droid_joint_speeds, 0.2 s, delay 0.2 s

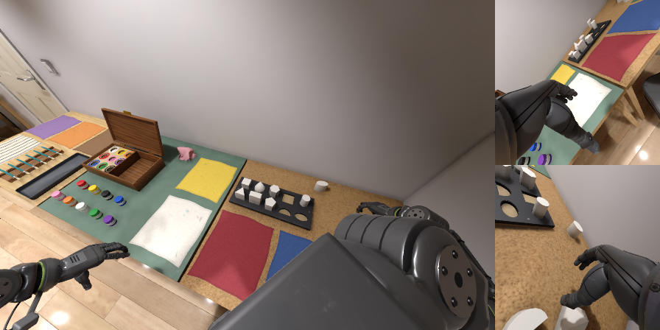R joints -53 21 61 96 77 -50 -40, 109 -606 870, 0 0 -100, 93 -37 0, 57, tips 13 4 105, 20 73 105, 5 74 106, -8 34 55, -18 33 49. L joints 16 57 -26 114 80 -67 -39, 421 222 963, 0 0 -100, -34 94 0, 81, tips 13 10 103, 18 -89 104, 3 -90 105, -11 -90 102, -24 -88 86. Torso joints 825. Base. Camera 117 -44 1496, 58 -38 -72, -55 -84 0

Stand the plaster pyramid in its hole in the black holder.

[0.16, 0.13, 0.02, -0.57, 0.17, -0.09, -0.56, 0.30, 0.000, 0.000, 0.000, 0.000, 0.000, 0.000, 0.000, 0.000, 0.000, 0.000, 0.000, 0.000, 0.000, 0.000, 0.000, 0.00, 0.00, 0.00, -0.01, 0.01, 0.00, -0.01, 0.00, 0.000, 0.000, 0.000, 0.000, 0.000, 0.000, 0.000, 0.000, 0.000, 0.000, 0.000, 0.000, 0.000, 0.000, 0.000, 0.000, 0.000, 0.000, 0.00]
